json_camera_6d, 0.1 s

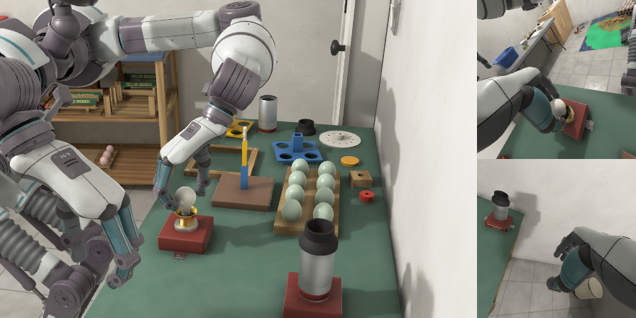R -186 133 686, -1 90 44, 86 23 -45, 56, tips 21 20 153, 30 96 155, 6 96 155. L -111 73 1073, 1 89 46, 81 -27 52, 51, tips 21 -22 153, 30 -93 154, 6 -94 155. Camera 660, 1 -89 -45
{"right": {"position": [-0.186, 0.133, 0.686], "rotation": [0.504, -0.379, 0.776, 0.863, 0.232, -0.448], "gripper": 0.056, "thumb": [0.021, 0.020, 0.153], "index": [0.030, 0.096, 0.155], "middle": [0.006, 0.096, 0.155]}, "left": {"position": [-0.111, 0.073, 1.073], "rotation": [-0.584, -0.367, 0.724, 0.812, -0.273, 0.517], "gripper": 0.051, "thumb": [0.021, -0.022, 0.153], "index": [0.030, -0.093, 0.154], "middle": [0.006, -0.094, 0.155]}}

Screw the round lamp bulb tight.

{"right": {"position": [-0.186, 0.133, 0.685], "rotation": [0.505, -0.379, 0.776, 0.863, 0.232, -0.448], "gripper": 0.056, "thumb": [0.021, 0.020, 0.153], "index": [0.030, 0.096, 0.155], "middle": [0.006, 0.097, 0.155]}, "left": {"position": [-0.111, 0.071, 1.071], "rotation": [-0.854, -0.234, 0.465, 0.520, -0.380, 0.765], "gripper": 0.050, "thumb": [0.021, -0.023, 0.153], "index": [0.030, -0.093, 0.154], "middle": [0.006, -0.094, 0.154]}}
